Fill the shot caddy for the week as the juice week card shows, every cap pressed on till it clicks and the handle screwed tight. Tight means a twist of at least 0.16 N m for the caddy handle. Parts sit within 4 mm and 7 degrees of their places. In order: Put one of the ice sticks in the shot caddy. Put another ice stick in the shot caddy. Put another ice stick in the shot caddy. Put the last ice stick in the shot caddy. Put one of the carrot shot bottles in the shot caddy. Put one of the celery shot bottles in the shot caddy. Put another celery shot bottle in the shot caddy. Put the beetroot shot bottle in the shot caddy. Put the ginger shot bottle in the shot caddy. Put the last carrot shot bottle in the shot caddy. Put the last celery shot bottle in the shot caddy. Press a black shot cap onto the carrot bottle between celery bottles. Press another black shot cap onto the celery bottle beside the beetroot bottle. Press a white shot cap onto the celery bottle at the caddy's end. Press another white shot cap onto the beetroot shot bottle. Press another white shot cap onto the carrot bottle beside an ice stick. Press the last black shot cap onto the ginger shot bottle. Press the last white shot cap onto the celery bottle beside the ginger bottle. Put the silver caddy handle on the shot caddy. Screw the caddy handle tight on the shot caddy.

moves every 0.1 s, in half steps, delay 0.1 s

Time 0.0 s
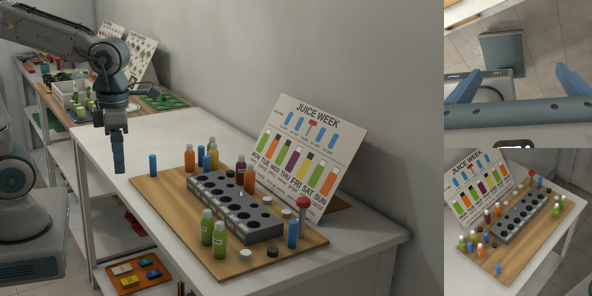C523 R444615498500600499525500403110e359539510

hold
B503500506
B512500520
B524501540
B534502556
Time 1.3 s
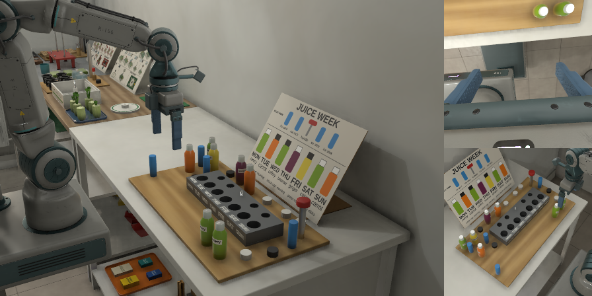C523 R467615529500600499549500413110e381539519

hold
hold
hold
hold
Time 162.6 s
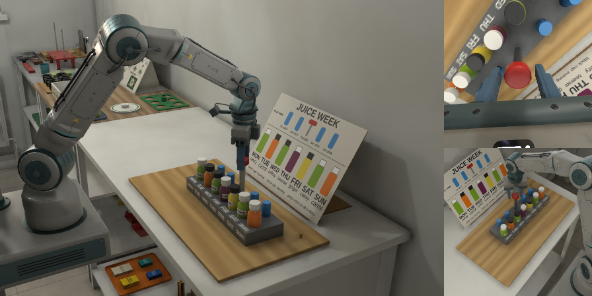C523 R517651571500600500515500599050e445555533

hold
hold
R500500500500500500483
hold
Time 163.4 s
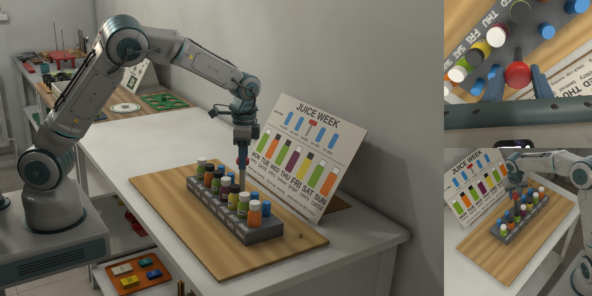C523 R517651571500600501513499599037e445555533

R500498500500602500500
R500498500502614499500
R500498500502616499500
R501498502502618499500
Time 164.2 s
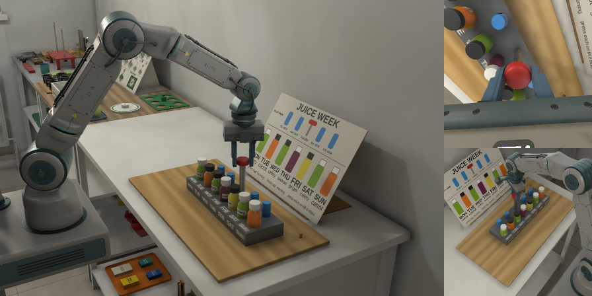C523 R516651571500600501599500489037e441553544

R501496502502616499500
R503496501502616499500
R503496501502616499500
R503496501502618499500
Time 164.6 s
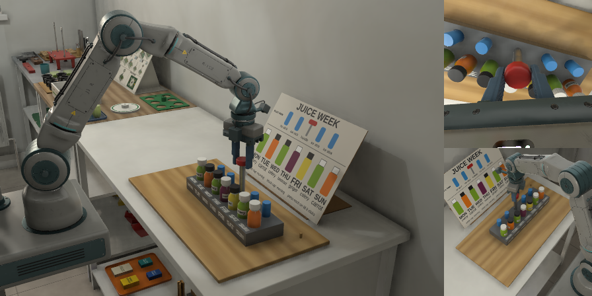C523 R516652571500600501559501419037e440553549

R503494501502618499500
R503494501502616499500
R503494501502616499500
R503494501502616499500
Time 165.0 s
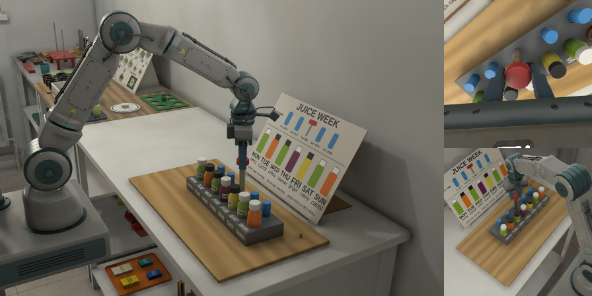C523 R516652571500600500480500402037e439553554

R503494501502616499500
R503494501502616499500
R503494501502618499500
R502494499502618499500
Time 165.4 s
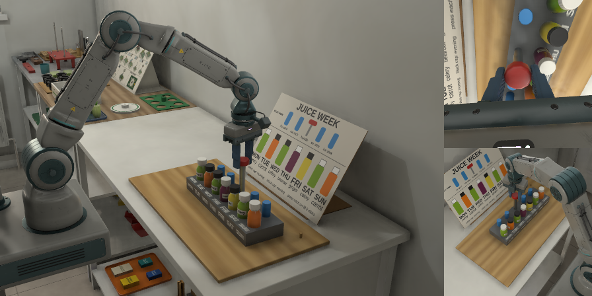C523 R516652571499600501420500440037e438553558

R502494499502616499500
R502494499500616500500
R500494500500616500500
R500492500500616500500
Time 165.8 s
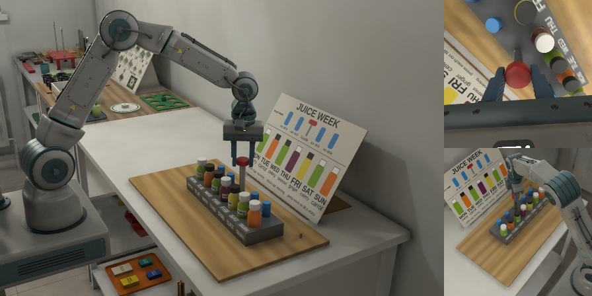C523 R517652571500600501404500528037e436555565

R500492500500592500500
R500492500500548500500
hold
hold
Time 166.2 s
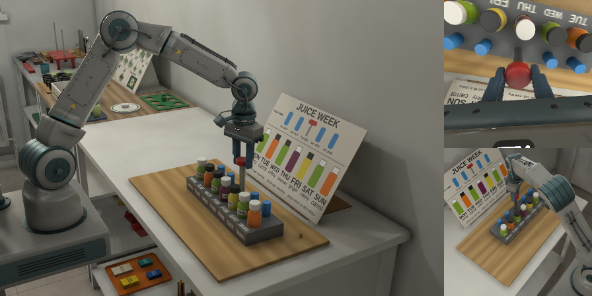C523 R517652571500600501431499572037e436556568

R500492500500500500513
hold
R497496499500500500500
hold
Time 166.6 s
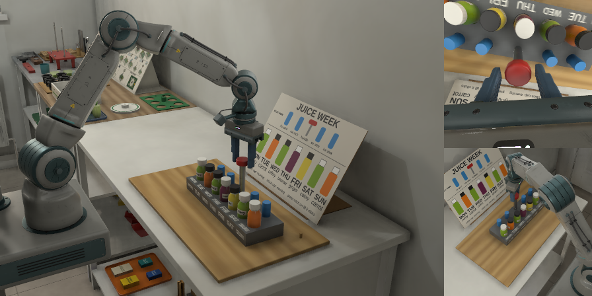C523 R517651571500600501431500573050e436556568

R498504501500492500500
R500502500500454500500
R500502500500412500500
R501500497499390498500
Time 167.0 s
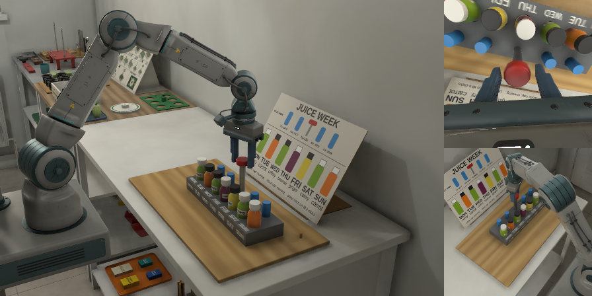C523 R517651571500600501418500557050e436555566

R499500498499384498500
R500498500497384499500
R500500500498384501500
R500500500498384501500
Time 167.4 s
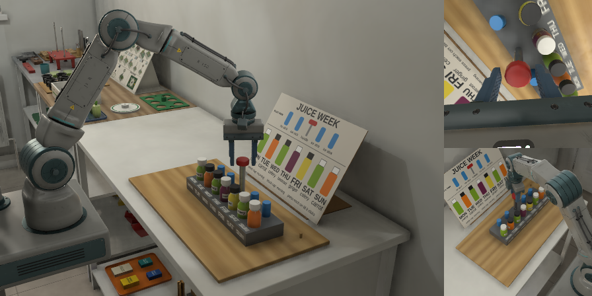C523 R517651571500600500402501478050e437554560

R499500498500384500500
R499500498500384500500
R500500500499382498500
R500500500497382499500
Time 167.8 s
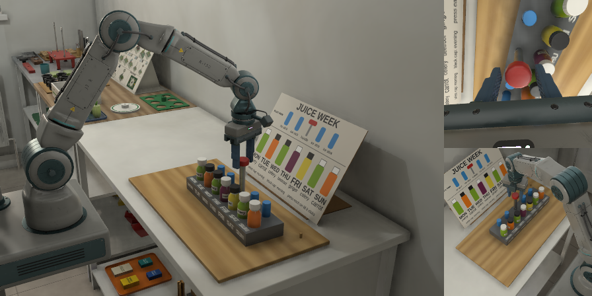C523 R517651571500600501450501413050e438553554

R500500500498384501500
R500500500498384501500
R502500499500384500500
R499500498500384500500
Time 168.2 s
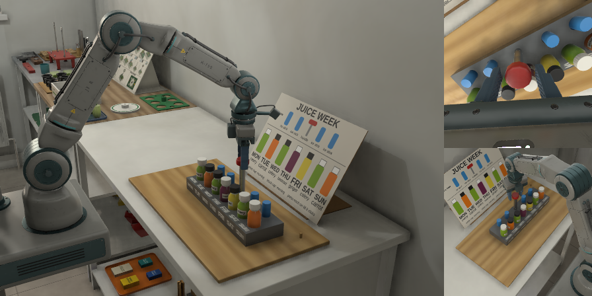C523 R517651571500600501520501402050e439553551

R499500498498384501500
R500500500497384499500
R500500500497384499500
R500500500500384500500
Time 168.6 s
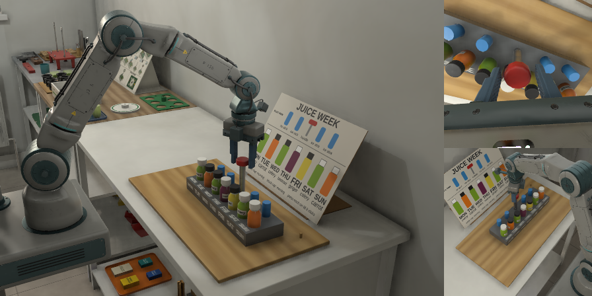C523 R517651571501600501591500458050e441553544

R500502500498384501500
R500502500498384501500
R500500500498384501500
R500500500500384500500
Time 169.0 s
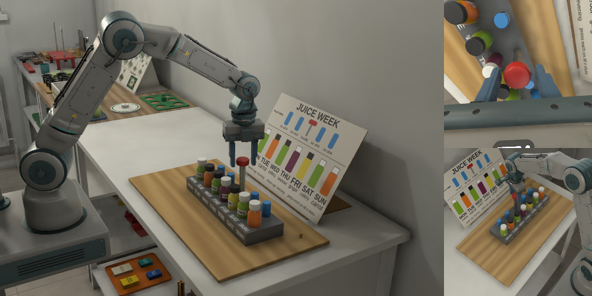C523 R516651571500600500592500538050e443553539

R500500500500382500500
R500500500498382501500
R500500500498392501500
R500502500500430500500
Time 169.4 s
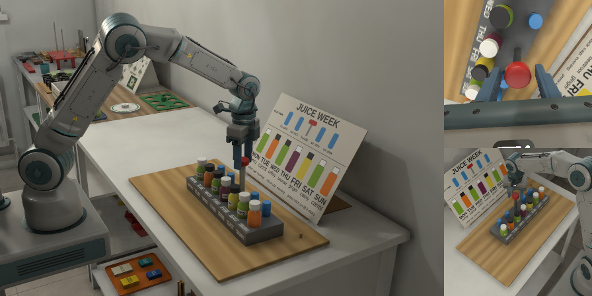C523 R517651571500600500534500594050e445554534

hold
R500500500500496500500
hold
R500500500500500500483
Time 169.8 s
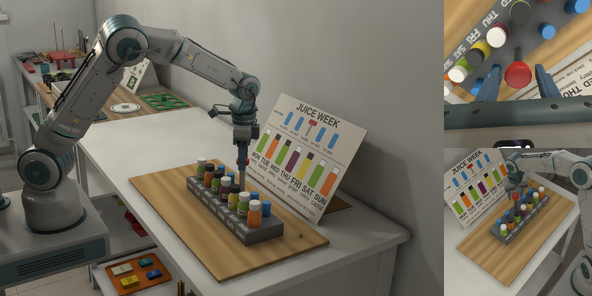C523 R517651571500600501513499599050e445555533

hold
hold
hold
R500498500500508500500
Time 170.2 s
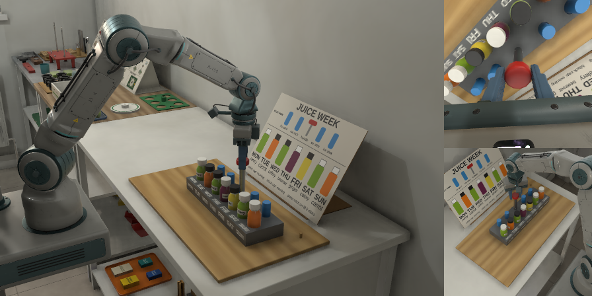C523 R517651571500600501513499599037e445555533

R500498500500546500494
R500498500500588500500
R500498500502612499500
R500498500502616499500
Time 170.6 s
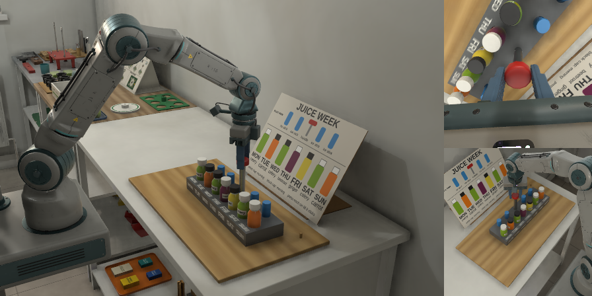C523 R517651571500600500552500586037e444554537

R500498500502616499500
R501496502502616499500
R501496502501618497500
R501496502501618497500
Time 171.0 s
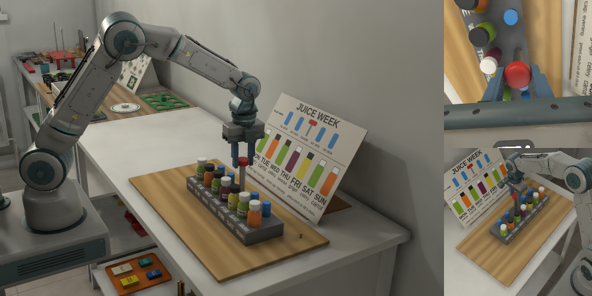C523 R516651571499600501595500530037e443553541

R501496502502616499500
R501496502502616499500
R501496502502616499500
R503496501502616499500
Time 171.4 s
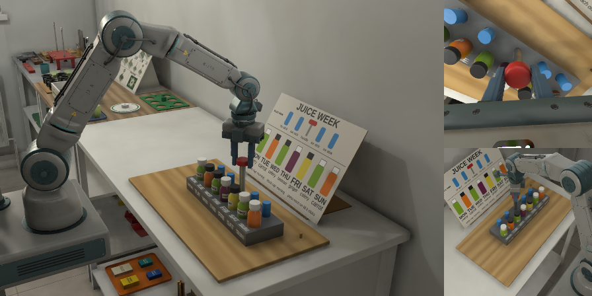C523 R516652571500600501586500450037e441553546

R503494501502616499500
R503494501502618499500
R503494501502618499500
R503494501502616499500
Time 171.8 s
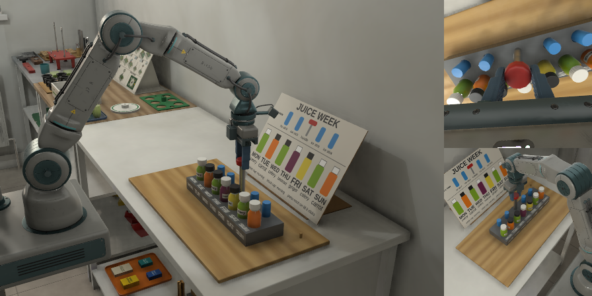C523 R516652571500600501511501401037e439553552

R503494501502616499500
R503494501502616499500
R503494501502618499500
R503494501502618499500
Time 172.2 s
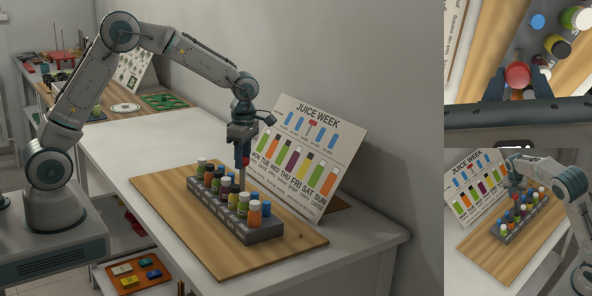C523 R516652571500600501442500418037e438553556

R503494501502616499500
R502494499500616500500
R502492499500616500500
R500492500500616500500
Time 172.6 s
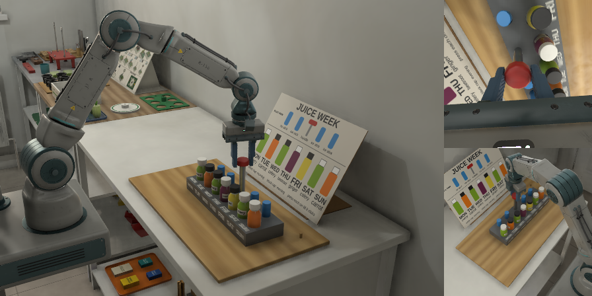C523 R516652571500600501401500487037e437554561

R500492500502616499500
R500492500502610499500
R500492500500572500500
hold
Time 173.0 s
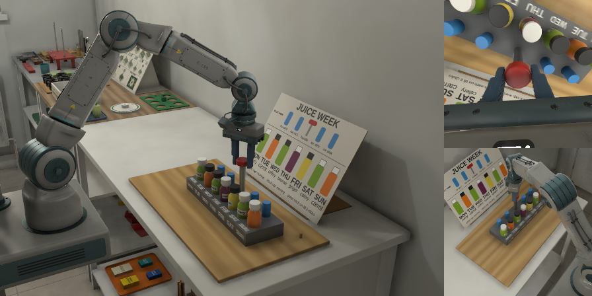C523 R517652571500600501428499569037e436556568

hold
hold
R500492500500500500513
hold
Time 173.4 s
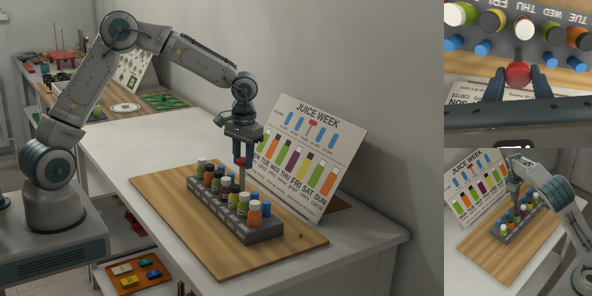C523 R517652571500600501431499573039e436556568

R497498499500500500500
hold
R498502501500476500500
R500500500500432500500
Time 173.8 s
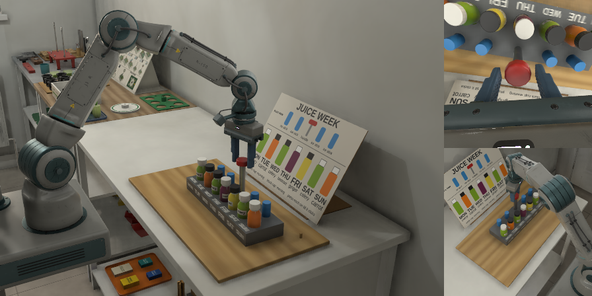C523 R517651571500600501430500572050e436556568

R500500500499396498500
R501500497497384499500
R499500498497384499500
R500500500498384501500
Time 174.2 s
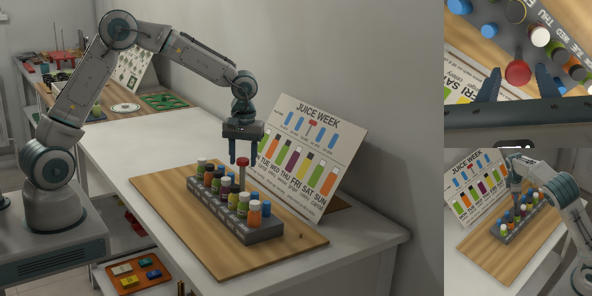C523 R517651571501600501402500519050e436554563

R500500500500384500500
R500500500500384500500
R500500500500384500500
R500500500498384501500
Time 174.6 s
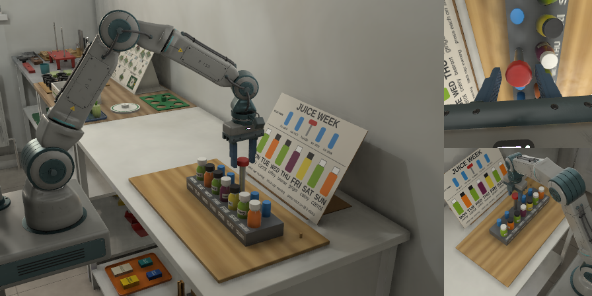C523 R517651571500600501426501433050e438553556

R500500500497384499500
R500500500499382498500
R499500498500382500500
R499500498498384501500
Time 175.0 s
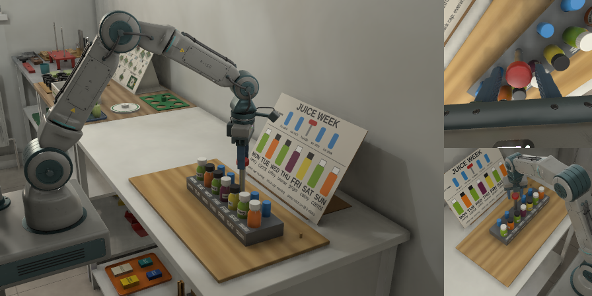C523 R517651571501600501500501400050e439552551

R500500500498384501500
R500500500498384501500
R500500500498384501500
R500502500500384500500
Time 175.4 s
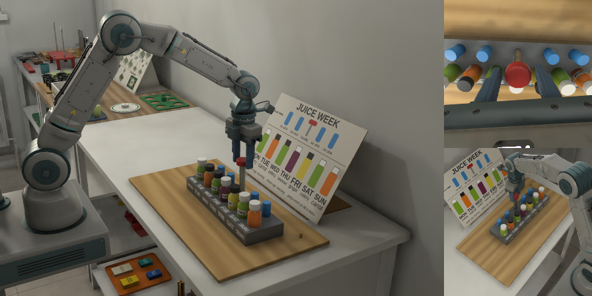C523 R517651571500600501574500432050e441553546

R500502500500384500500
R499500498500384500500
R500500500498384501500
R500500500497384499500
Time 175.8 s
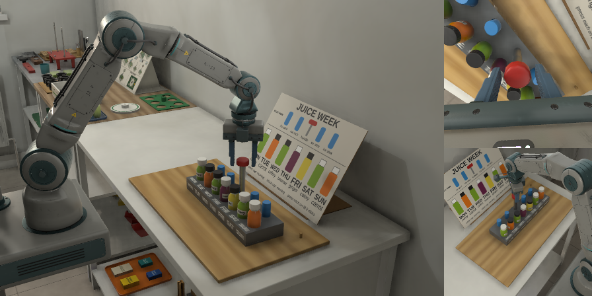C523 R517651571500600501600500508050e442553541

R500502500500384500500
R500500500500384500500
R502500499498384501500
R500500500498382501500
